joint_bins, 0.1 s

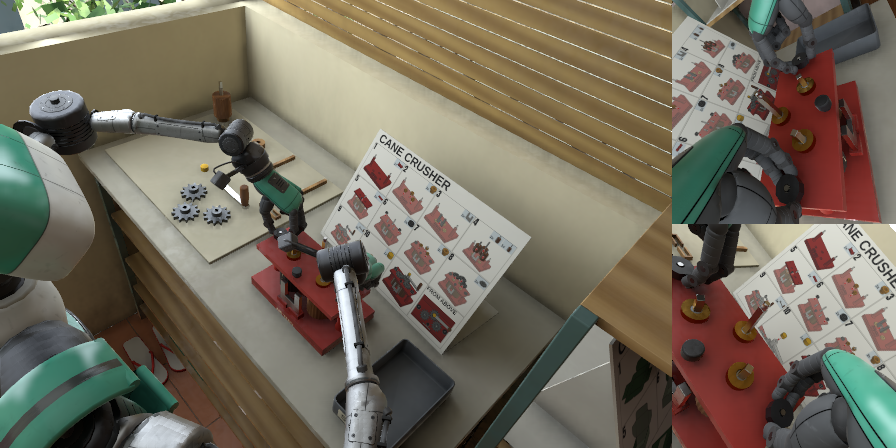R joints 120 69 -103 118 77 -60 35, 531 -219 135, -1 -1 -100, 95 30 -1, 22, tips 17 29 124, 23 65 125, 6 66 125, -10 40 60, -21 40 54. L joints 108 31 -92 89 103 -56 -12, 555 -14 134, -2 1 -100, -38 92 1, 21, tips 13 -28 124, 25 -64 126, 6 -63 125, -10 -40 61, -21 -40 55. Torso joints 178. Base. Camera 47 -529 846, 59 43 -68, 66 -75 9

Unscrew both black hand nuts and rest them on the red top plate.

122 125 134 114 160 128 71 19 128 128 128 128 128 128 128 128 128 128 128 128 128 128 128 137 126 119 138 102 125 185 15 128 128 128 128 128 128 128 128 128 128 128 128 128 128 128 128 128 128 128
